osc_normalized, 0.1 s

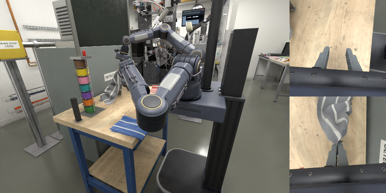R 622 -40 1057, 23 12 -97, 97 -2 23, 2. L 356 192 968, 19 -58 -79, -98 -11 -15, 38. Base. Camera -50 855 1247, 43 -83 -37, -89 -45 -3

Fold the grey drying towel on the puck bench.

[-0.048, -0.017, 0.093, -0.011, -0.030, -0.007, 1.00, 0.020, -0.003, 0.018, -0.054, 0.009, -0.007, 0.24, 0.000, 0.000, 0.000]
